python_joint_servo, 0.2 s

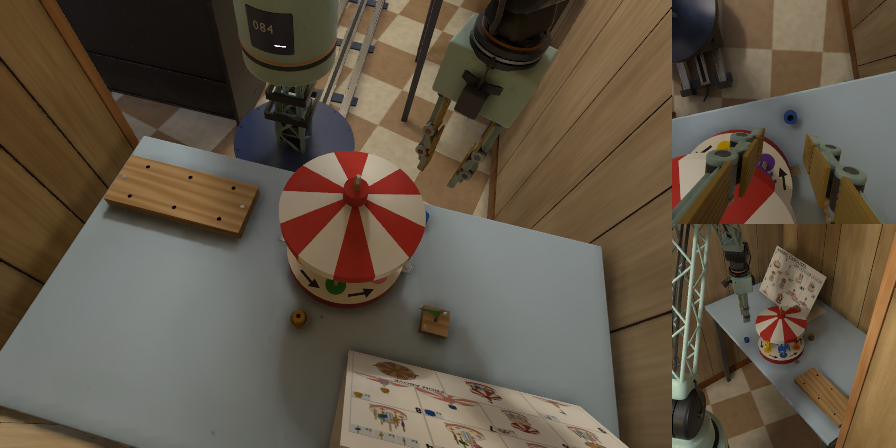R joints -44 37 114 -2 30 65, 533 472 199, 0 -2 -100, 34 94 -2, 50. Torso joints 150. Camera 994 367 733, -48 -8 -88, -25 97 5
arm.servo_j([-0.761, 0.651, 1.989, -0.037, 0.517, 1.138])
arm.gripper.move(0.050)
torso.move(0.150)

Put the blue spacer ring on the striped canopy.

arm.servo_j([-0.767, 0.729, 2.005, -0.004, 0.408, 1.214])
